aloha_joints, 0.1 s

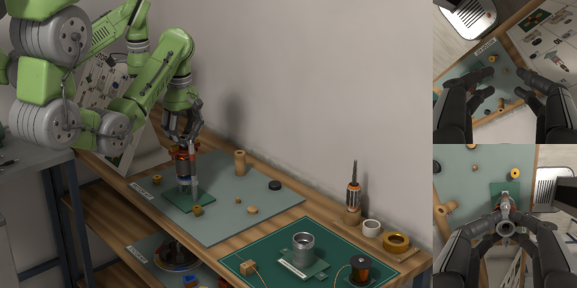R joints -22 -18 66 69 112 157 -46, 439 -55 190, 0 0 -100, -100 -1 0, 6, tips 19 -10 146, 18 13 146, -18 13 146, -18 -10 146. L joints -13 -36 94 58 114 155 2, 427 114 242, 0 0 -100, 58 81 0, 33, tips 18 25 146, 18 -24 146, -18 -25 147, -18 24 147. Torso joints 801. Base. Camera -329 -1300 927, 51 73 -46, 81 -59 -5
[-0.233, -0.626, 1.644, 1.005, 1.987, 2.710, 0.026, 0.26, 0.018, 0.025, 0.146, 0.018, -0.024, 0.146, -0.018, -0.025, 0.147, -0.018, 0.024, 0.147, -0.380, -0.319, 1.144, 1.205, 1.961, 2.738, -0.810, 0.05, 0.019, -0.010, 0.146, 0.018, 0.013, 0.146, -0.018, 0.013, 0.146, -0.018, -0.010, 0.146, 0.801, 0.000, 0.000, 0.000]

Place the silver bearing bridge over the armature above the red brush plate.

[-0.233, -0.624, 1.643, 1.003, 1.988, 2.710, 0.026, 0.26, 0.018, 0.025, 0.146, 0.018, -0.025, 0.146, -0.018, -0.024, 0.147, -0.018, 0.024, 0.146, -0.380, -0.318, 1.141, 1.206, 1.962, 2.735, -0.808, 0.03, 0.019, -0.011, 0.146, 0.018, 0.014, 0.146, -0.018, 0.014, 0.146, -0.018, -0.011, 0.146, 0.801, 0.000, 0.000, 0.000]
